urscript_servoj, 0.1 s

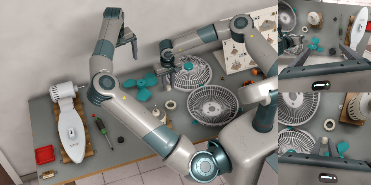R joints 103 8 -112 80 -73 73 -104, 647 17 78, -1 0 -100, 16 99 0, 28. L joints 122 29 -109 71 -63 97 -141, 689 232 335, 0 0 -100, 0 100 0, 128. Torso joints 629. Base. Camera -420 647 1502, 60 -26 -76, -48 -87 -8
servoj([1.8014, 0.1429, -1.9562, 1.4043, -1.2658, 1.2748, -1.8076]) # right
rq_move(199) # right
servoj([2.1321, 0.5010, -1.9063, 1.2385, -1.0989, 1.6863, -2.4584]) # left
rq_move(0) # left
set_torso([0.629])
set_base([0.000, 0.000, 0.0000])

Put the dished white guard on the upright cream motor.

servoj([1.7480, 0.1306, -1.9883, 1.3546, -1.3030, 1.2325, -1.7922]) # right
rq_move(220) # right
set_base([0.000, 0.000, -0.0001])
